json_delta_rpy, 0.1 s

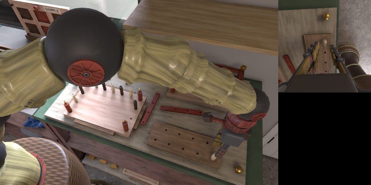R 217 -664 942, 0 0 -100, -97 26 0, 32. Camera -93 -439 1623, 62 11 -77, 11 -99 -5

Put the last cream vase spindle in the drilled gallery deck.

{"arm": {"position": {"x": 0.9, "y": 0.3, "z": -6.2}}}
